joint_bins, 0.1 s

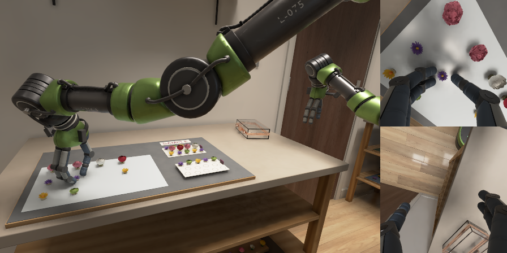R joints -5 16 106 -38 -103 -125, 559 -247 124, -1 0 -100, -42 91 0, 123, tips 0 -71 145, 12 70 146, -12 70 146. L joints 57 42 47 40 -95 82, 475 697 30, 0 0 -100, 74 -67 0, 25, tips 0 22 146, 12 -20 146, -12 -21 147. Torso joints 627. Base. Camera -140 607 337, 90 -35 -28, -35 -94 4

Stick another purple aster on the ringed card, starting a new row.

128 128 128 128 128 128 251 128 128 128 128 128 128 128 128 128 128 128 128 128 128 128 31 128 128 128 128 128 128 128 128 128 128 128 128 128
